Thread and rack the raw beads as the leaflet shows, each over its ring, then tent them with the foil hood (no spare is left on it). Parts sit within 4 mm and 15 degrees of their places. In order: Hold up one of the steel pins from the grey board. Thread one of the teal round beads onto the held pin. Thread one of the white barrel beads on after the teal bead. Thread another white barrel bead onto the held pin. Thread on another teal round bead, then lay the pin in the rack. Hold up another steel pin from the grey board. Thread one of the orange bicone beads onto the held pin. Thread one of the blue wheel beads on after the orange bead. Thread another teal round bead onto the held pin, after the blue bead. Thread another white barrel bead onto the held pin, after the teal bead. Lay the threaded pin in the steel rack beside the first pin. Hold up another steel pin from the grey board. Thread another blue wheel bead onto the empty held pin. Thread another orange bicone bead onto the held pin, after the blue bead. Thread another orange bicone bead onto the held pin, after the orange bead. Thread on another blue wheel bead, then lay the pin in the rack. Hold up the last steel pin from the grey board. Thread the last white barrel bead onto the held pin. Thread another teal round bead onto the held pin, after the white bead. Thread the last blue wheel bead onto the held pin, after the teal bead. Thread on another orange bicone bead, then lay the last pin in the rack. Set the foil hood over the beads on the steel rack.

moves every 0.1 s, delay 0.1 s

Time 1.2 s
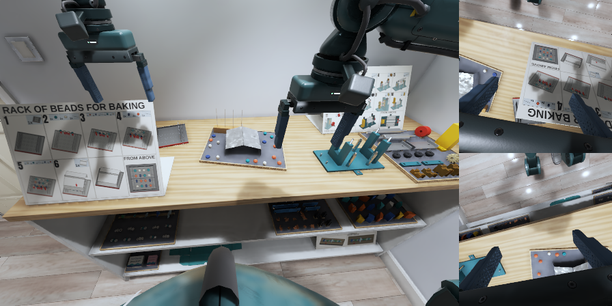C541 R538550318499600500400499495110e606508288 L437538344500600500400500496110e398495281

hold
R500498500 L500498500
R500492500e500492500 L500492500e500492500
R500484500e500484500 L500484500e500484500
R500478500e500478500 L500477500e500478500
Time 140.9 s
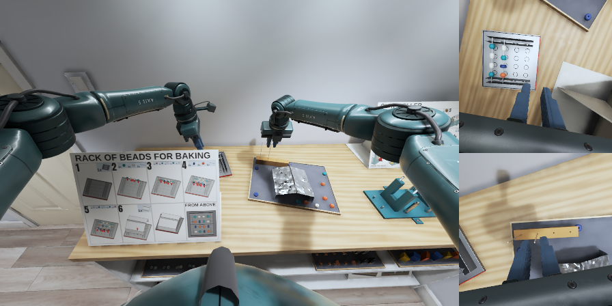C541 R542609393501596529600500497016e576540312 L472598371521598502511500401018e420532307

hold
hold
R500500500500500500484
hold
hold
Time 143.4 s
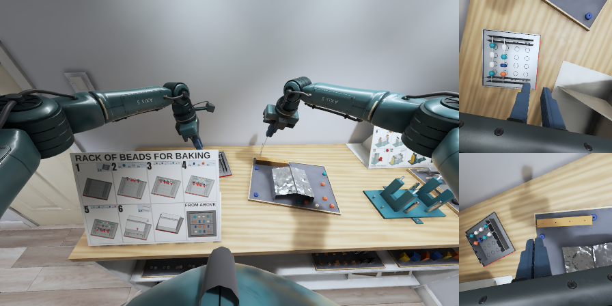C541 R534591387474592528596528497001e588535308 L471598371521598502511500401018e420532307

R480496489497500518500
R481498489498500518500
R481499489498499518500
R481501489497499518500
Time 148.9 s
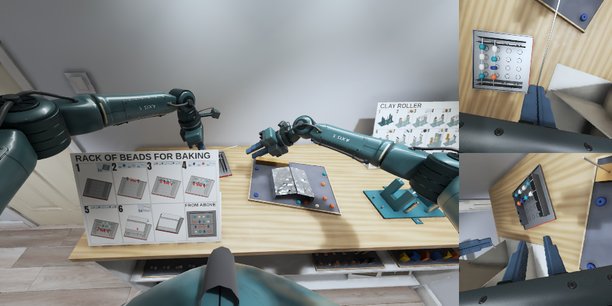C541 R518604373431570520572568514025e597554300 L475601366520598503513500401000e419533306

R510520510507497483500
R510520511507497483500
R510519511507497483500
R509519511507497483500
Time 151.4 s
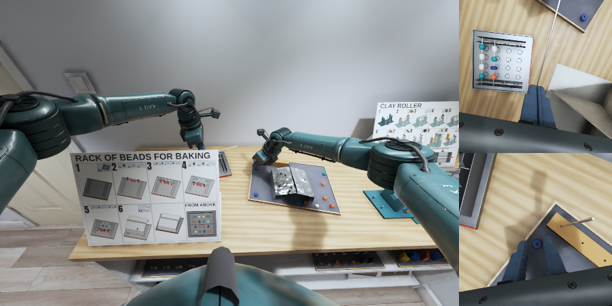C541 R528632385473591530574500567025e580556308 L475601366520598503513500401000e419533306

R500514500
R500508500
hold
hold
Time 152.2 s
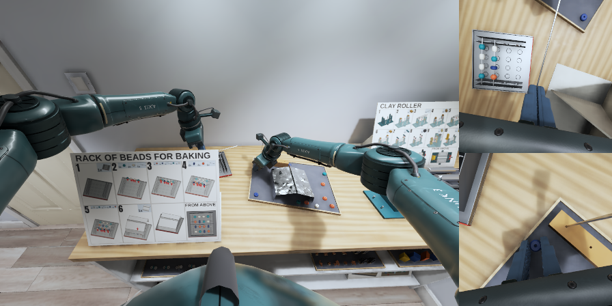C541 R528636385472591530573500568017e579559308 L475601366520598503513500401000e419533307

R501499500
R501492500500500500497
R499484500499501501500
R495478497497503506500
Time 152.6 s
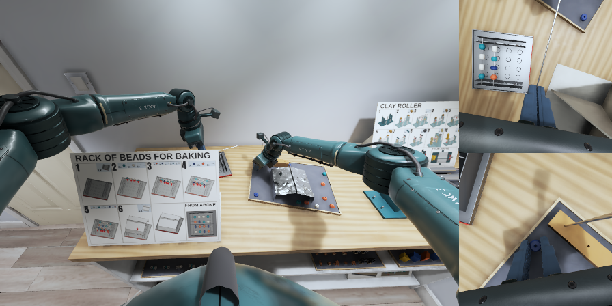C541 R528633385472591530574501568017e580557308 L475601366520598503513500401000e419533306

R492477494494506511500
R490480492492507514500
R489483491492507514500
R490485491491508514500
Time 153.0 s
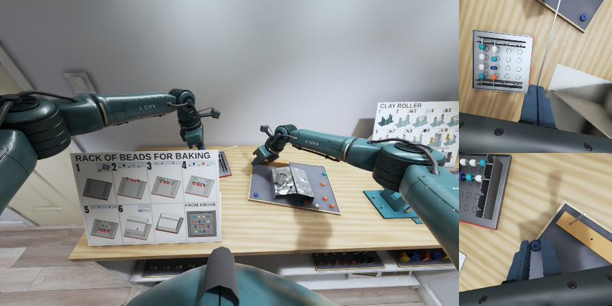C541 R524624382458588524577521560017e585556307 L475601366520598503513500401000e419533306

R490484492491508515500
R491483492492508515500
R493483493492508515500
R493482493492508515500
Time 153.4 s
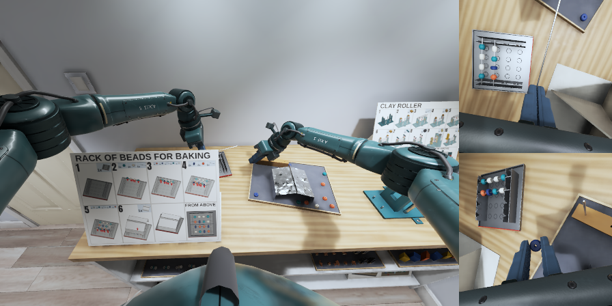C541 R520617378442579519577544546017e589557304 L475601366520598503513500401000e419533306

R494482494492508514500
R493481494492507514500
R494482494492507515500
R493482493491508515500
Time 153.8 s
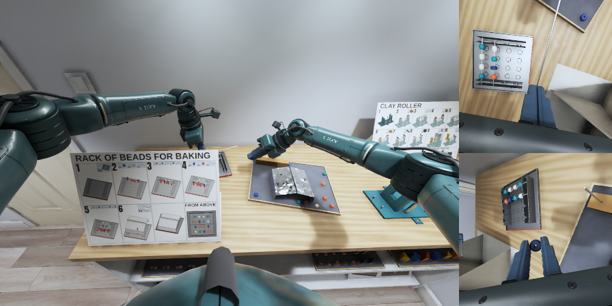C541 R518609376429568517569565532017e594559301 L475601366520598503513500401000e419533306

R494482494491508515500
R493481493492507514500e510502493
R494481494492508514500e511502492
R494481494492508515500e510505491
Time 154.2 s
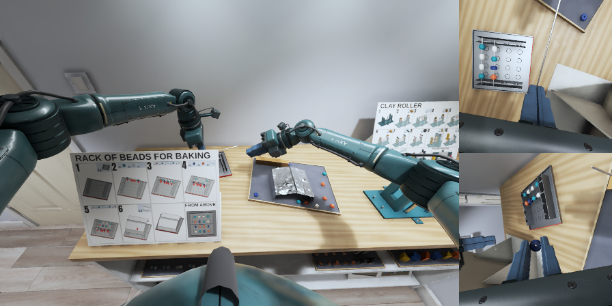C541 R515600373418554519557581515017e598560298 L475601366520598503513500401000e419532306

R494482494492508515500
R493482493492508515500
R493483493492508515500
R492485494492507514500
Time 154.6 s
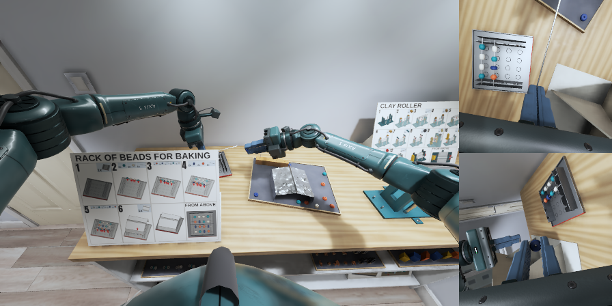C541 R513593370410537523538592499017e602563294 L475601366520598503513500401000e419533306

R491488496493507513500
R490494497494506511500
R492498498496504507500
R496500499498502504500
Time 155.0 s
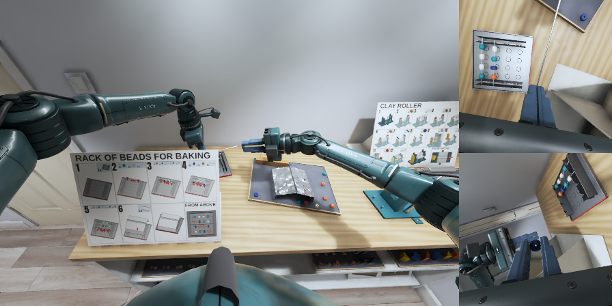C541 R509590369408526528523596488017e602567291 L475601366520598503513500401000e419532306

hold
hold
R499500500
hold
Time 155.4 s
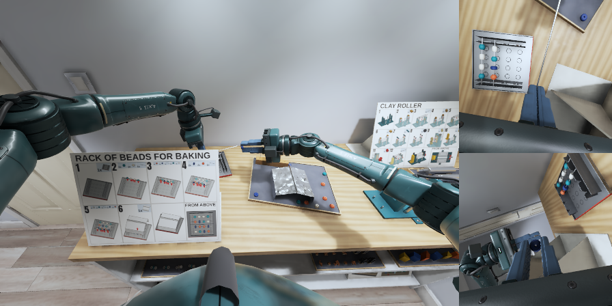C541 R509590369407524528521597487017e602567291 L475601366520598503513500401000e419533306

hold
R500500503
R499501506
R497501508
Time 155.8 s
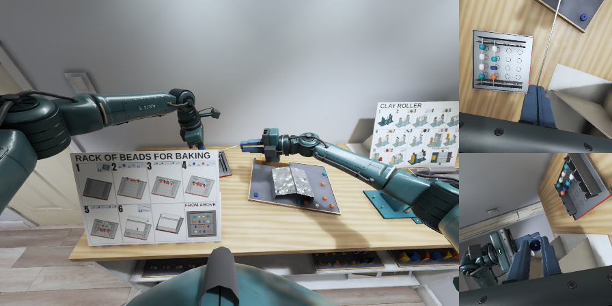C541 R509590370407524528521597487017e601568292 L475601366520598503513500401000e419532306

R497501507501500499500
R497501505
R496502502
R495502500
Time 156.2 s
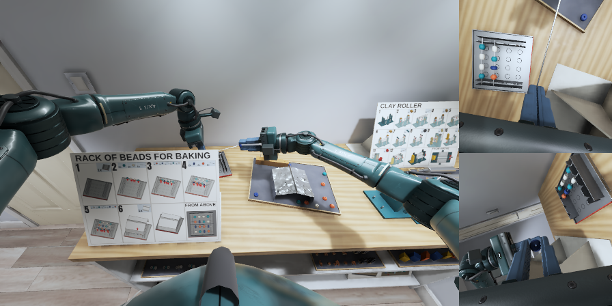C541 R507591372407525528522597488017e599568294 L475601366520598503513500401000e419532306

R493502499
R491502499
R488502498
R483503498
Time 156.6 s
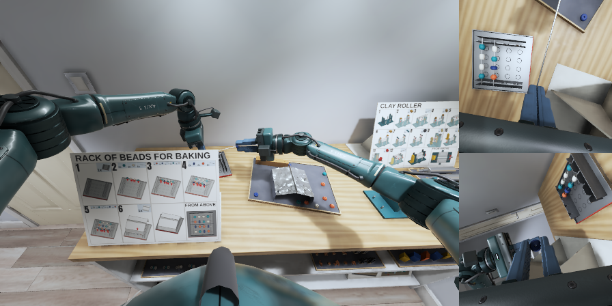C541 R503591372407525528522597488017e597568295 L475601366520598503513500401000e419532306

R477505497
R473506496
R471506496
R470506496
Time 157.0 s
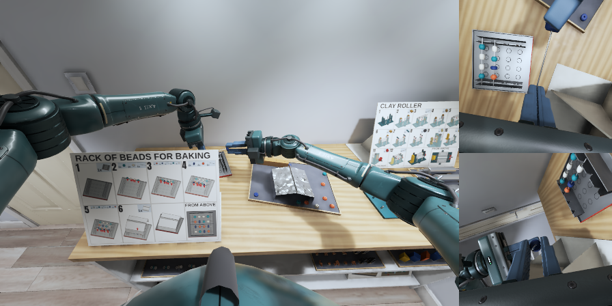C541 R492594370407525528522597488017e592570297 L475601366520598503513500401000e419532306

R470506496
R475505497
R482504498
R491502499
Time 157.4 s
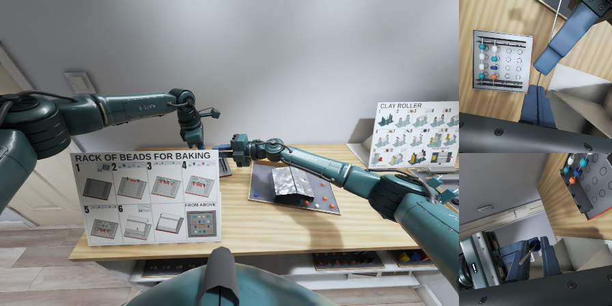C541 R482596369408525529522597487017e586571300 L475601366520598503513500401000e419532306

hold
hold
R500500500
hold
R500500500500500500507
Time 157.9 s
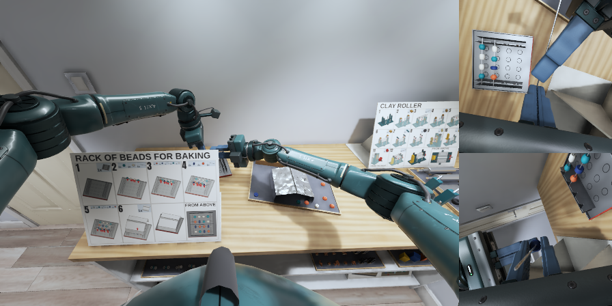C541 R481596369408525529522597487017e585571300 L475601366520598503513500401000e419532306

hold
hold
hold
R504499499
R512497497
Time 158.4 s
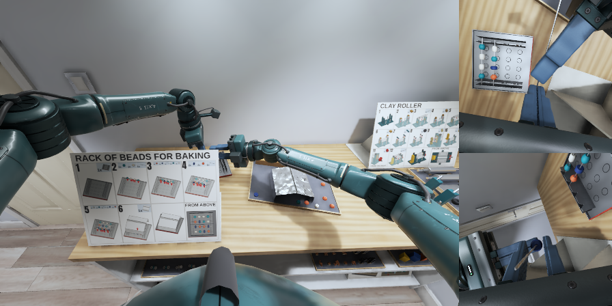C541 R481596369408525529522597487024e586571300 L475601366520598503513500401000e419532306

R525494495500500496500
R539491493501500489500
R548492493502500484500
R551497494502500482500
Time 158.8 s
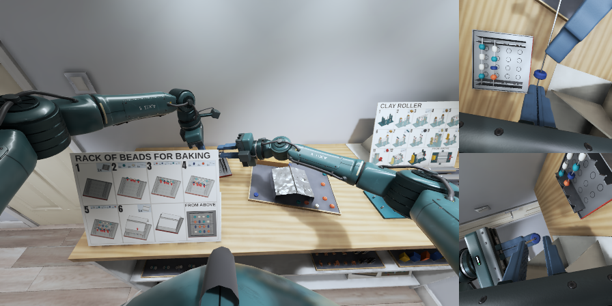C541 R493593366411534529532594489024e598560298 L475601366520598503513500401000e419533306

R552504496502500482500
R552511498502500482500
R552515499502500482500
R551515498502500482500
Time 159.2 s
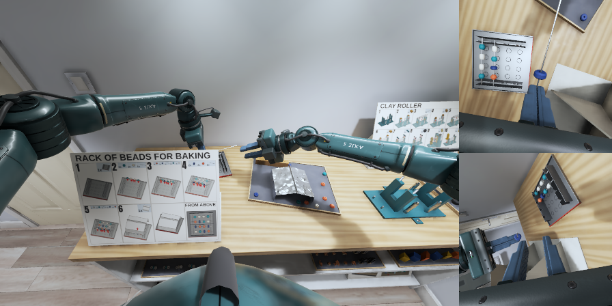C541 R515596365423555531556583492024e609548293 L475601366520598503513500401000e419533306

R551515498502500481500e513480490
R551515499501500481500e512482489
R552515499501500482500e511485489
R552516499502500482500e510488489
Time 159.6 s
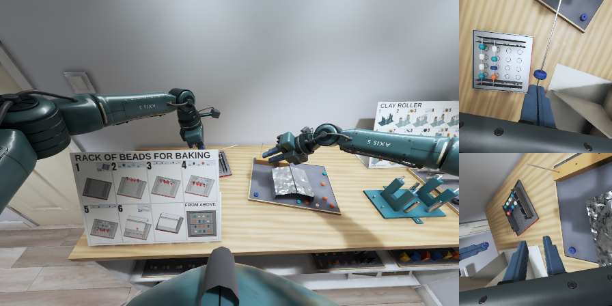C541 R537602364440573533576565494024e614540288 L475601366520598503513500401000e419532306

R551516499502500481500e508492490
R550516499502500481500
R550517499502500482500
R550519498502500482500
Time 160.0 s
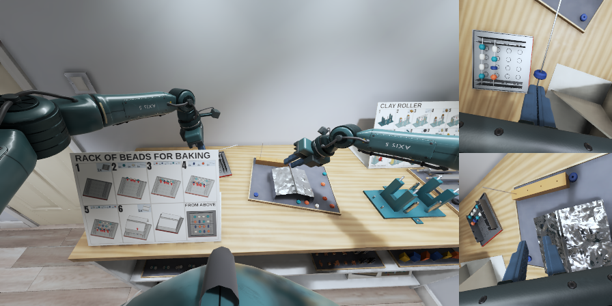C541 R559609364462585536590543495024e618538283 L475601366520598503513500401000e419532306

R550521498502500482500
R549521499502500482500
R548522499502500482500e503499497
R546523499502500482500e500500499
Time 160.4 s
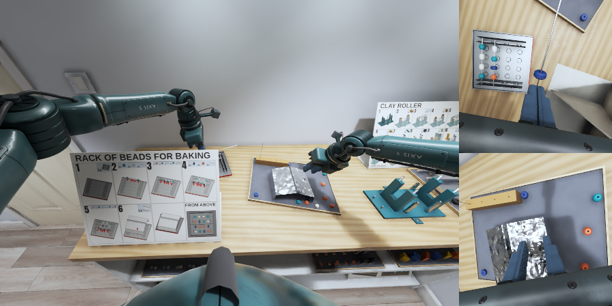C541 R580618363485591539598518496024e620538280 L475601366520598503513500401000e419532306

R537521499502500486500e499503502
R522520499501500491500
R510514499
R503507500
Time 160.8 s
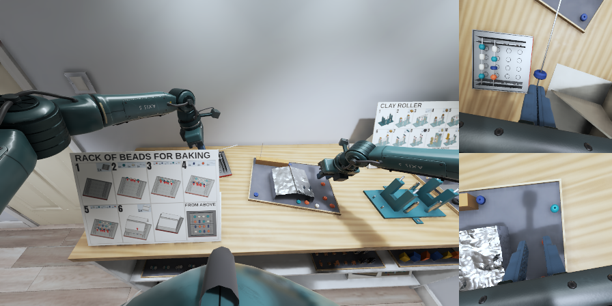C541 R593627363501591540600500497024e619539281 L475601366520598503513500401000e419532306

hold
hold
hold
R504506501500500499500
R508513501
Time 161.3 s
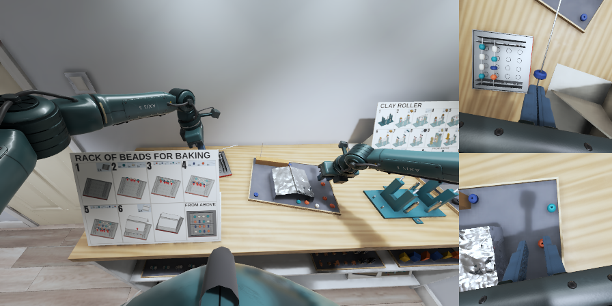C541 R594628363501591541600500496024e619540281 L475601366520598503513500401000e419532306

R507518500
R503518500
R500512500
hold
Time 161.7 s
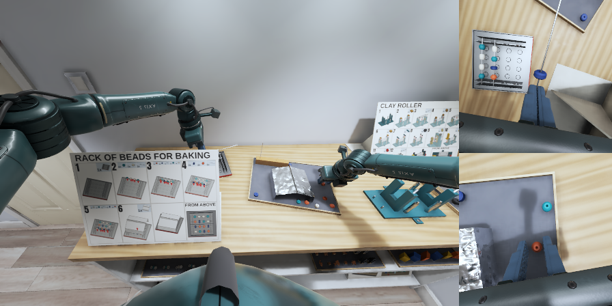C541 R596635363502591540600500496024e618543283 L475601366520598503513500401000e419532306

hold
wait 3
R501500500
hold
hold
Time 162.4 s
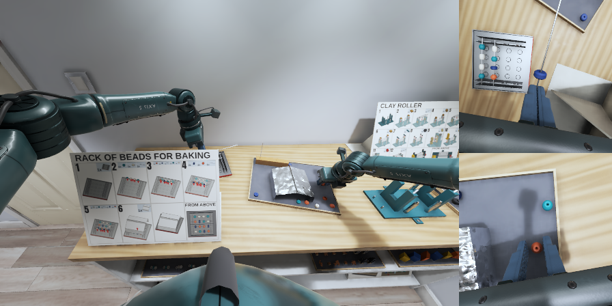C541 R596635363502591541600500496024e618543283 L475601366520598503513500401000e419532306

hold
R500500500500500500490
hold
hold
hold
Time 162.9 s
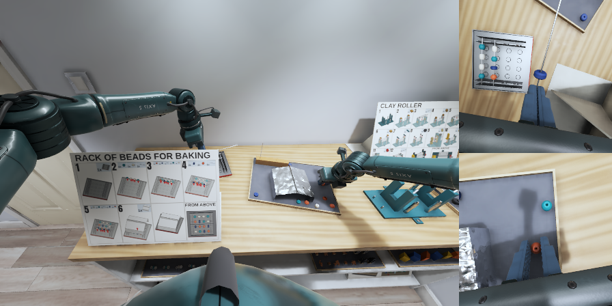C541 R596635363502591541600500496016e618543283 L475601366520598503513500401000e419532306

R499495500
R498486500500500501497
R490477501500500505500
R477471502499500512500
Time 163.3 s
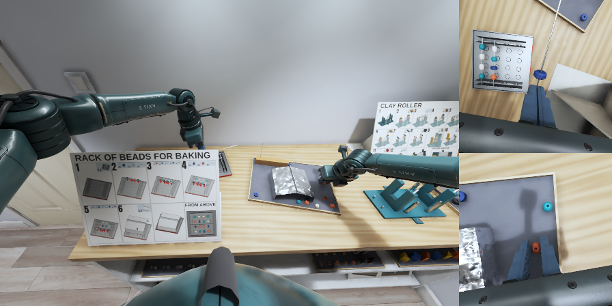C541 R594630364499591541600503496016e619541281 L475601366520598503513500401001e419532306

R466470503498500517500
R461471504497500519500
R459474503497500519500
R459475503498500519500
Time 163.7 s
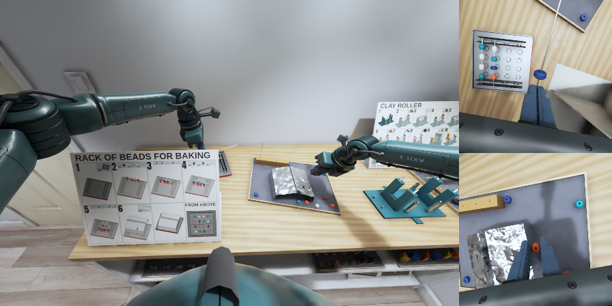C541 R579618365475589537596528496016e620539280 L475601366520598503513500401001e419532306

R459475503498500520500e498498504
R458476503497500520500e496501505
R456478504498500520500e495506507
R455482504498500520500e494508508
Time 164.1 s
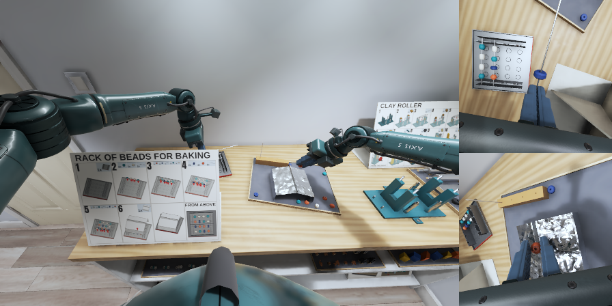C541 R561608366451580534584554495016e619541282 L475601366520598503513500401001e419533306

R455484504498500520500
R455483504497499520500
R455483504498499519500
R454483504498500519500
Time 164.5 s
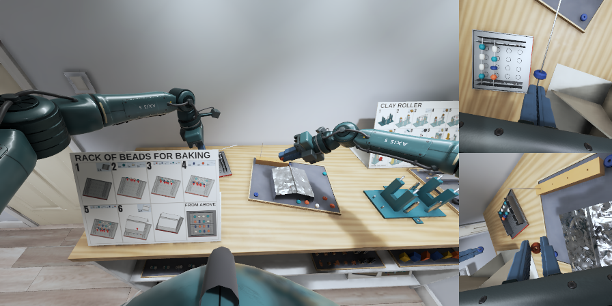C541 R542600368430564531565575493016e615545286 L475601366520598503513500401001e419532306

R454483504498500520500
R454483504498500520500
R455484504498500520500
R455485503498500519500
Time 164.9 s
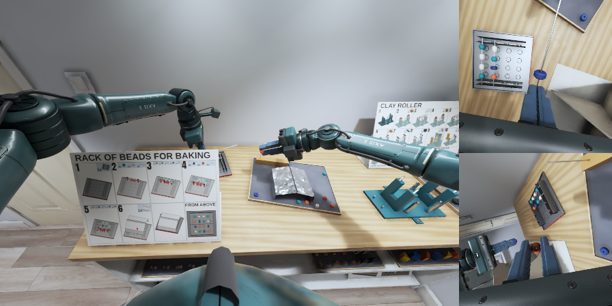C541 R522593369414542529541591490016e609553291 L475601366520598503513500401001e419532306

R461488502498500517500
R471493501498500513500
R483498500499500507500
R493500499500500503500
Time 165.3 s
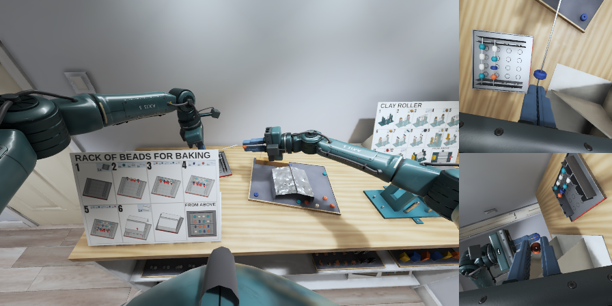C541 R509590370408526528523596487016e603561294 L475601366520598503513500401001e419532306

hold
hold
hold
R499500504500501499500
R498499507500501498500
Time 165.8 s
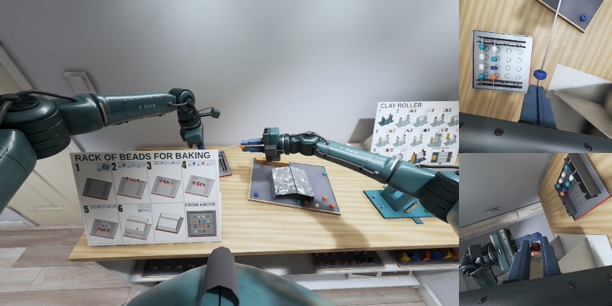C541 R509590370407525528522597487016e603562294 L475601366520598503513500401001e419532306

R497499508501500498500
R497500507501500498500
R497501505
R496500502
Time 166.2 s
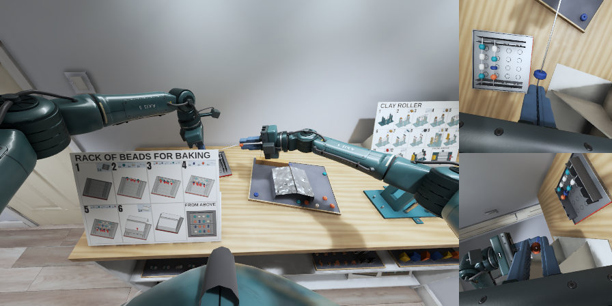C541 R508589373408527529525596488016e601560296 L475601366520598503513500401001e419532306

R494501500
R493501499
R491502499
R488503499
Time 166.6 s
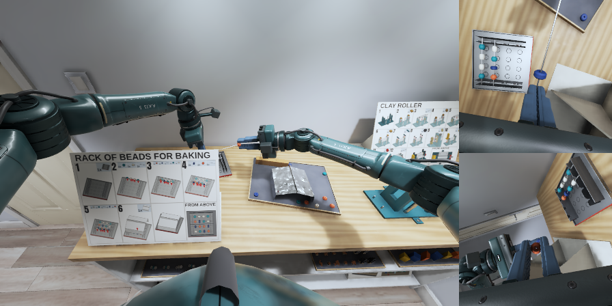C541 R505590373408528529525596488016e599561297 L475601366520598503513500401001e419532306

R482504498
R477506497
R472507496
R470508496
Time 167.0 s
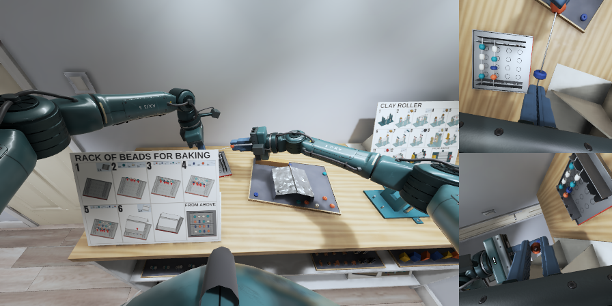C541 R497592372408528529525596488016e594562299 L475601366520598503513500401001e419532306

R474506497
R481505498
R490503499
hold
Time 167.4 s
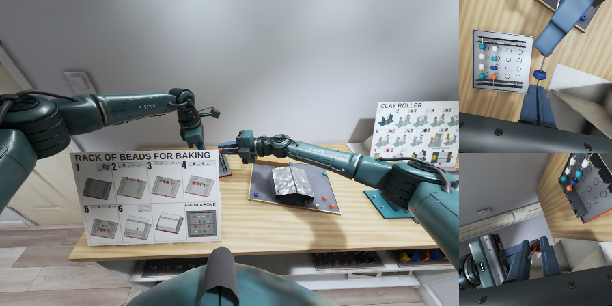C541 R487594371408528529525596488016e589564302 L475601366520598503513500401001e419532306

R500500500
hold
R500500500500500500508
hold
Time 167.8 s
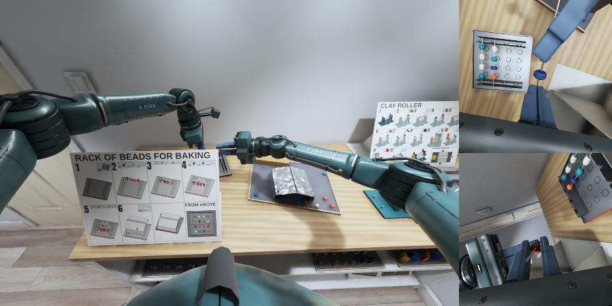C541 R487594370408528529525596488021e589564302 L475601366520598503513500401001e419532306

hold
hold
R502499500
R508497498
R518495495501499498500
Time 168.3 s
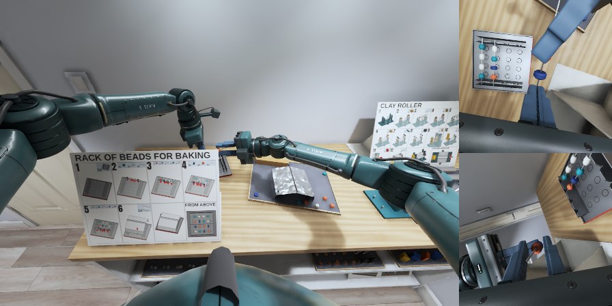C541 R487594370408528529525596488024e590563301 L475601366520598503513500401001e419532306

R530493490503497493500
R541493486506494488500
R546499483507493485500
R547507483507493484500
